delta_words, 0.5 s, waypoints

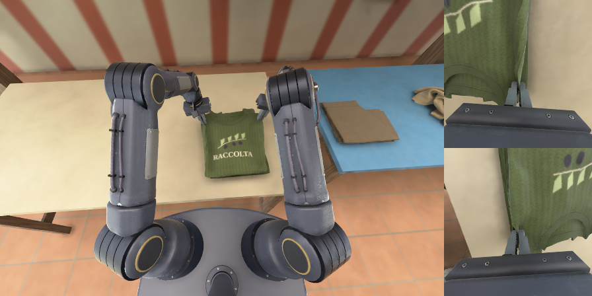R 182 644 556, -27 96 -2, -96 -27 -6, 4. L -87 653 544, 18 98 1, -98 18 -6, 5. Base. Camera 732, 0 86 52, 100 0 0

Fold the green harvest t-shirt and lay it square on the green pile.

R up 19 away 1 tipleft 1 open 1 L left 2 up 19 away 1 tipright 2 open 1
